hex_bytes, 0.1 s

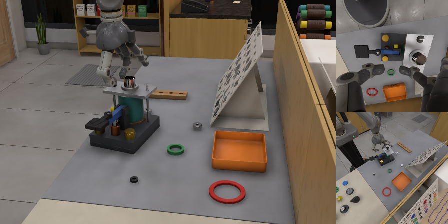R -151 416 1110, 2 100 4, 38 -5 92, 34, tips 0 -30 158, 30 124 157, 0 28 160, -30 125 157. Base. Camera 625, -1 42 91, 100 2 0

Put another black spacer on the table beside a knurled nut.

8A58DB80F800800800C6D800800800800800800800800800800800800800800800
